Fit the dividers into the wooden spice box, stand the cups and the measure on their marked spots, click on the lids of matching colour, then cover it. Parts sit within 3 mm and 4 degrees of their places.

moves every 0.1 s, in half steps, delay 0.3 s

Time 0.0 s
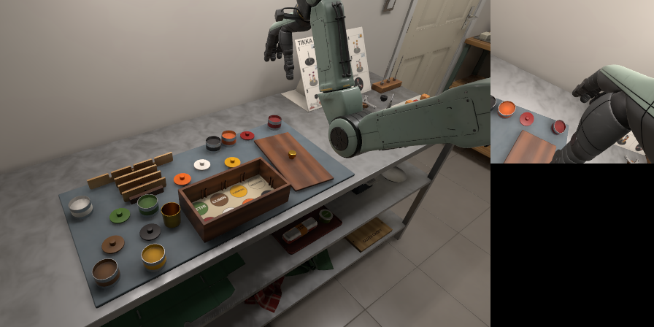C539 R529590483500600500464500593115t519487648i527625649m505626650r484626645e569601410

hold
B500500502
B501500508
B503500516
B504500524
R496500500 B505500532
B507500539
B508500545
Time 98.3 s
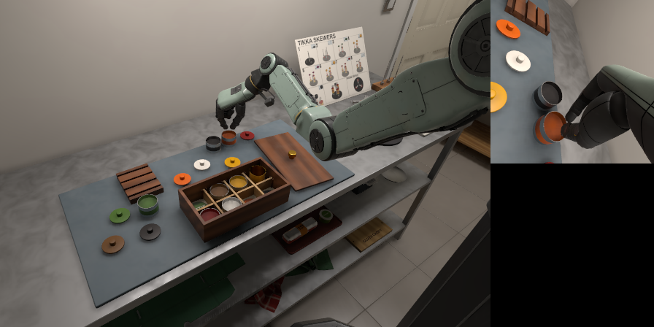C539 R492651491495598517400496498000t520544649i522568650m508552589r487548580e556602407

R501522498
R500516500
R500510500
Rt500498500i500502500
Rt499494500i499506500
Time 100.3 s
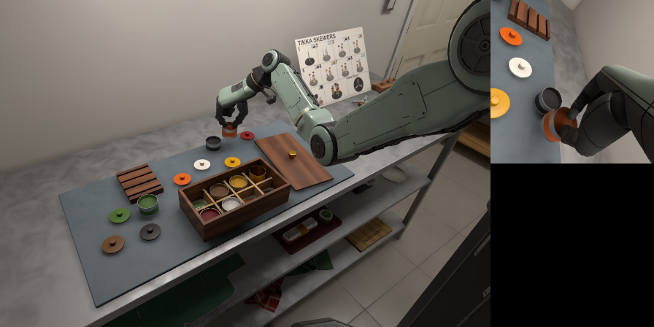C539 R493644487495598518400496497002t521541645i522572647m508552589r487548580e557604405

R522478407498494499500t498455503
R523486403498494499500t498453502
R523492403t498452502
R523498403497494501500t498452502
R524502401496494500500t498451502
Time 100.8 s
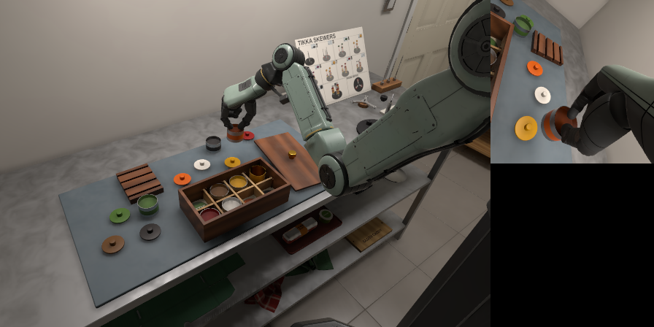C539 R499634463494598519400496493002t521542645i522573648m508552589r487548580e561614390

R524506401497494498500t492451502i493548500
R523510403498494499500t498450502
R524512404498494499500t494450501
R522512407t498449501
R519514415498496499500t498449501
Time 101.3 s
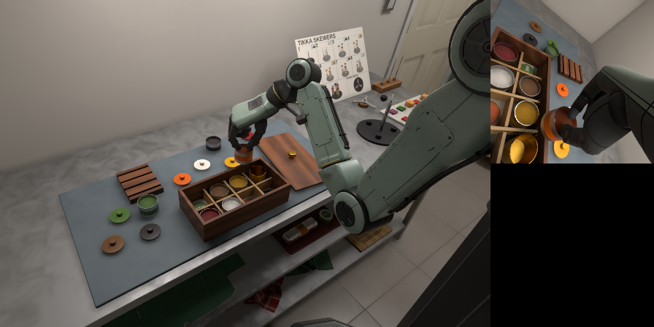C539 R505634436494598518401496488002t520542646i521573647m508552589r487548580e568623371

R516512439497496501500t496449500
R509508463497496501500t494449500
R504504483
Rt491450500
Rt497449500
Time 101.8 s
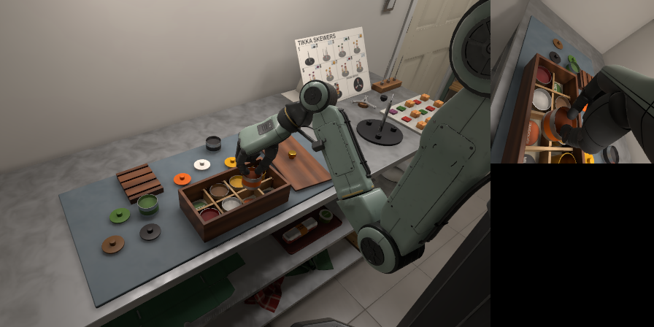C539 R510637415493598517401496485002t520541646i522572647m508552589r487548580e577626351

Rt492450500
hold
R500504500t497450501
R499514497t499450501
R499528497
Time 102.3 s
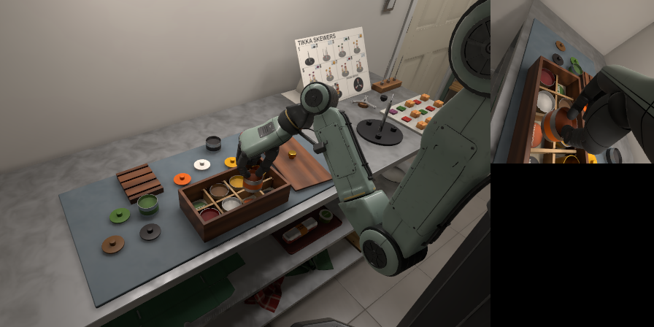C539 R510637413493598517401496484002t519541646i522572647m508552589r487548580e578626349

R501540498t494451500
R500548500t495451500
R500550500t495452500
R500544500t498451501
R500532500t493453500
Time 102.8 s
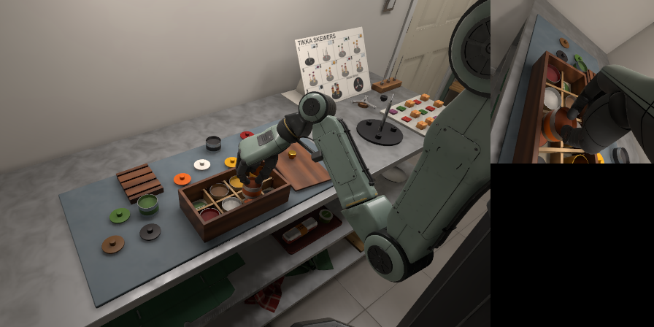C539 R510644413493598516401496484002t520541646i522572647m508552589r487548580e579626346

R501524498t499483504i497516504
R501516498t499493503i499505503
R500510500t500498503i499500503
Rt500503502i500499502
Rt499501501
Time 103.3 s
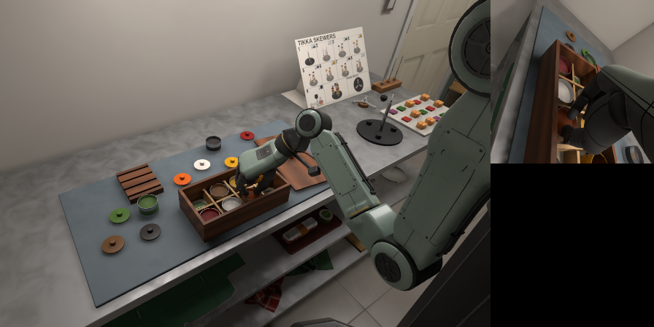C539 R510654413493598516401496484002t519541647i521572648m508552589r487548580e581626342

Rt500505499i501494499
R500498500t502519493i504480493m500500497r500500497
Rt502520492i504479492m500500496r500500496
R500498500t501512495i502488495
Rt500494502i498505502m500500503r500500503
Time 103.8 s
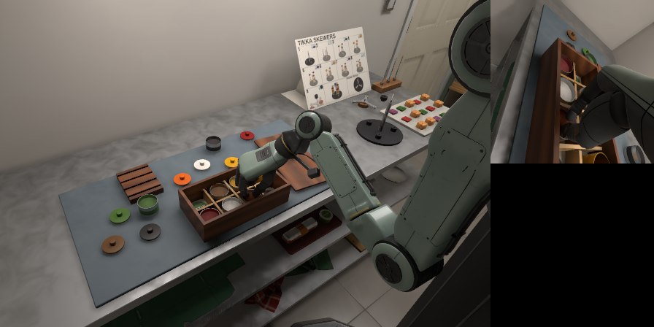C539 R510655413493598517401496484000t520545648i522568650m508552589r487548580e582626341

Rt500499501i499500500m500500503r500500503
Rt501507498i501492497m500500499r500501499
Rt500497501i499503501m500500501r500500501
hold
hold
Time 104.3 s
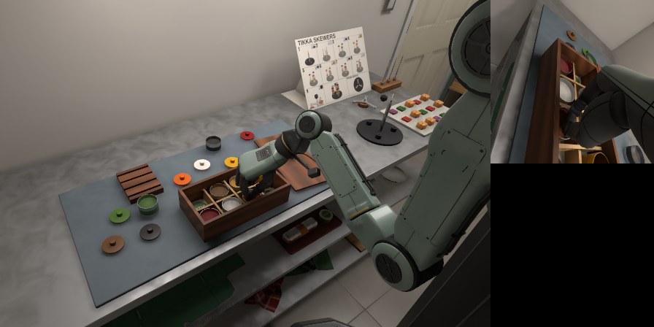C539 R510655413493598517401496484000t520548647i523564649m508552588r487549578e582626341

hold
R500498500
R500488500e500488500
R500474500e500472500
R500460500e500462500
R500450500e498460503
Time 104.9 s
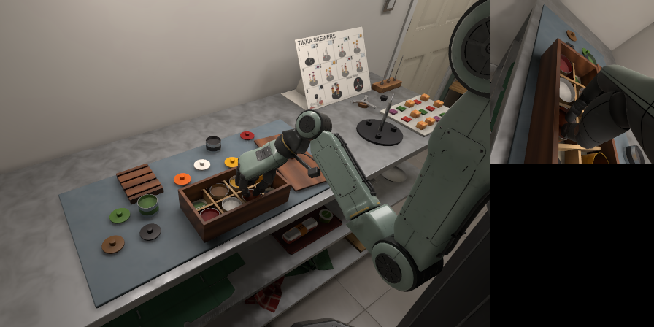C539 R510654413493598517401496484000t520544648i522568650m508552589r487548580e581626341

R500450500e498460503
R500458500e499460502
R500462500e500460500
R500462500e500460500
R500462500e500460500
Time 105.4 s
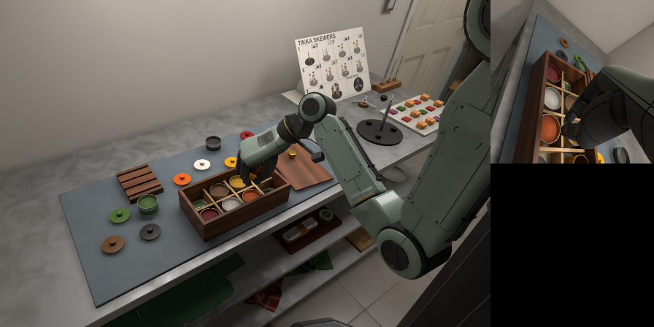C539 R510642413493598517401496484000t520544649i522568650m508552589r487548580e581617342

R500468500e502460497
R500484500e503470495
hold
hold
hold
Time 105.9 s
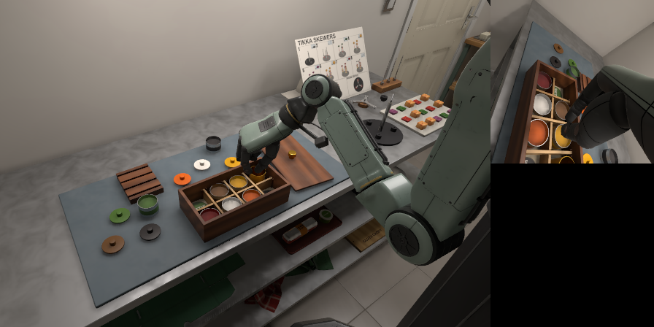C539 R510632413493598517401496484000t520544649i522568650m508552589r487548580e581605342

hold
R485500497502498501500
R467504495503494499500
R442508494504488500500
R417512492506484502500
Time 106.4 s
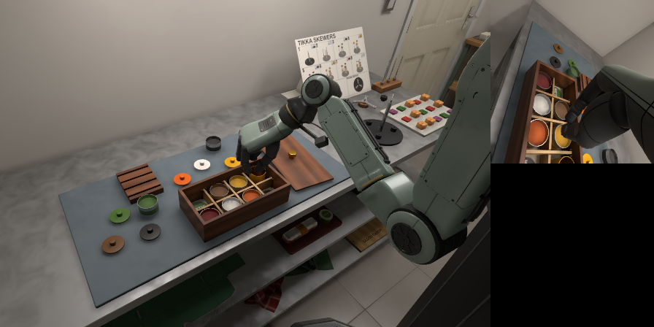C539 R510633413493598517401496484000t520544649i522568650m508552589r487548580e582604341

R404516490508482503500
R401516488509480504500
R399516487508478505500
R399518487508480505500
R399518490508480505500
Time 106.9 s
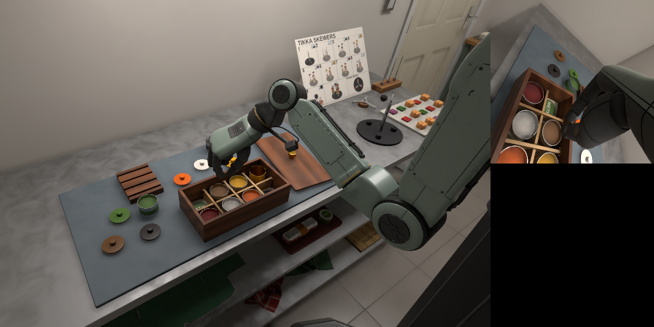C539 R490636411490597521405497470000t520544649i522568650m508552589r487548580e577604349

R399520490506480506500
R399522490506480506500
R402524489507480507500
R407528490507480507500
R416530491506482506500
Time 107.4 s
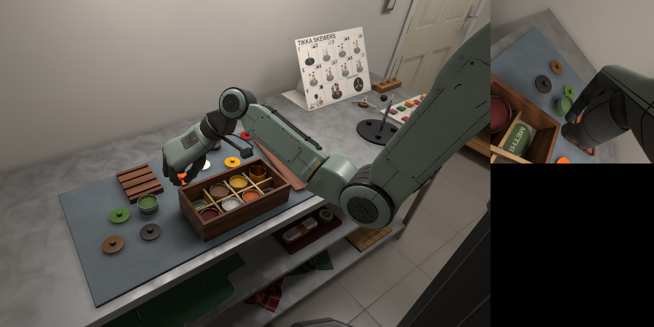C539 R461642408483595525412497452000t520544649i522568650m508552589r487548580e563602359

R442526494504488505500
R469522497502494504500
R488512500
hold
R500500500501500503500
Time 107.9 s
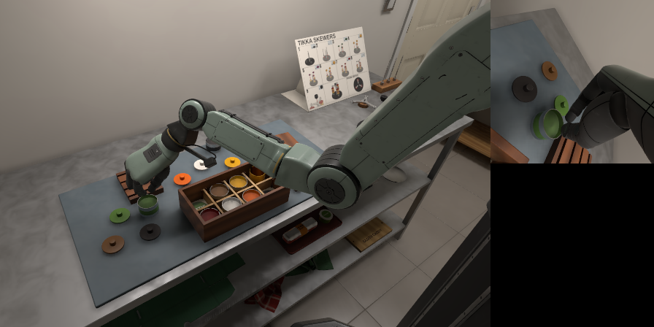C539 R439649406476593527421497439000t520544649i522568650m508552589r487548580e548597366

hold
R500500500
R500500500
R500508500
R503518499
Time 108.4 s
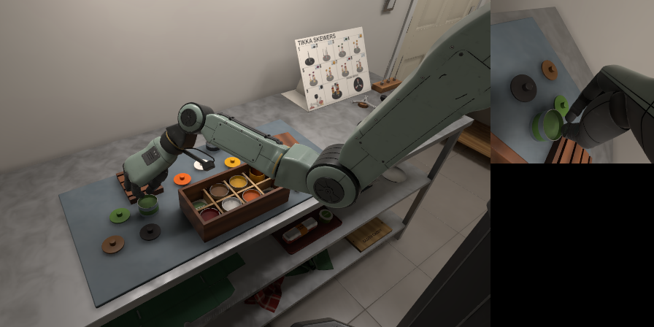C539 R438650406474593528421496439000t520544649i522568650m508552589r487548580e547596366

R500522500
R500524500
R500522500
R500518500
R500508500
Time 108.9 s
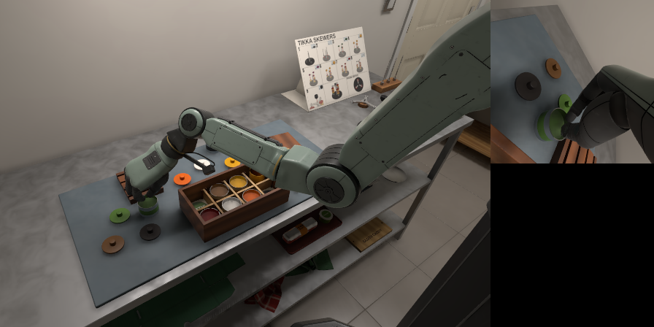C539 R439653406474593527421496439000t520544649i522568650m508552589r487548580e547596366

Rt500498500i500502500
Rt500495500i500505500
Rt500492500i499508500
Rt500489500i499510500
Rt500485500i498515500
